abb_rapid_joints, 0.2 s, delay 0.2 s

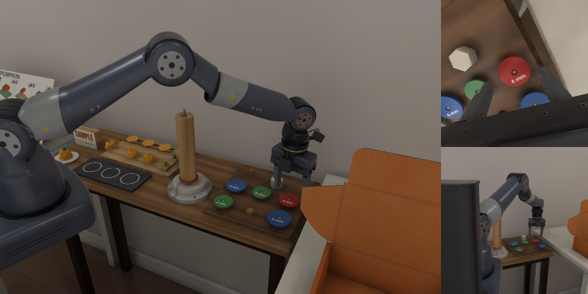R joints 30 74 38 0 68 -38, 615 -322 68, 0 0 -100, 13 -99 0, 72. Torso joints 545. Camera -52 -792 648, 58 65 -49, 74 -67 -2
MoveAbsJ [30.2,74.2,38.4,0.2,67.6,-37.5], vmax, fine, tool0;
g_MoveTo 72.1;
Set_torso [545.3];

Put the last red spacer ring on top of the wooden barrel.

MoveAbsJ [30.1,76.8,37.8,0.2,65.6,-37.5], vmax, fine, tool0;
